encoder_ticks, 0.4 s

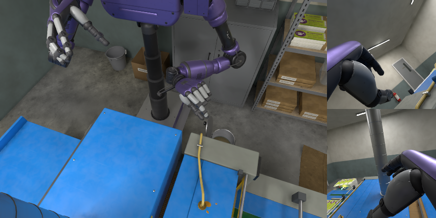R joints 50 11 -33 142 21 -97 80, 619 21 1597, 34 75 -57, 92 -14 37, 168, tips 26 -19 216, 37 182 218, 7 183 219, -22 184 213, -49 181 180. L joints -12 31 -36 130 -85 -96 71, 523 517 1200, 49 75 -45, -37 -28 -88, 35, tips 26 -38 217, 27 -123 219, 11 -76 129, -17 -71 116, -37 -68 104. Torso joints 757. Camera 1148 590 2107, -53 -25 -81, -36 93 -6
2619,2171,1675,3659,2282,948,2956,168,26,-19,216,37,182,218,7,183,219,-22,184,213,-49,181,180,1913,2401,1641,3525,1083,959,2852,35,26,-38,217,27,-123,219,11,-76,129,-17,-71,116,-37,-68,104,757

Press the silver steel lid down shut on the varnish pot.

2619,2171,1674,3658,2280,948,2956,168,26,-18,216,37,182,218,7,183,219,-22,184,213,-49,181,180,1860,2418,1522,3390,913,961,2861,34,27,-40,218,27,-125,220,11,-77,130,-17,-71,116,-36,-68,104,757
